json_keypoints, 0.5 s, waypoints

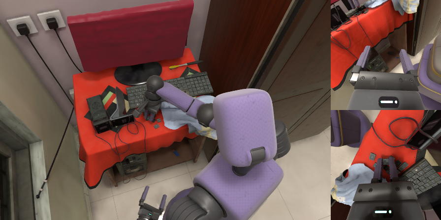R 449 -32 790, -11 30 -95, 94 34 0, 15. L 212 142 718, 50 -85 -13, -81 -41 -42, 68. Camera 49 264 1786, 34 -33 -88, -67 -74 2
{"right": {"points": [462.4, -67.9, 903.8, 433.2, -38.2, 789.9, 465.7, -26.3, 790.0]}, "left": {"points": [152.0, 244.6, 733.2, 176.8, 124.0, 699.0, 247.8, 160.1, 736.2]}}

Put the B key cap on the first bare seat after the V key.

{"right": {"points": [472.3, -108.1, 919.1, 456.9, -70.2, 805.3, 486.7, -70.0, 805.2]}, "left": {"points": [152.0, 244.5, 733.3, 176.8, 123.9, 698.9, 247.9, 160.0, 736.3]}}
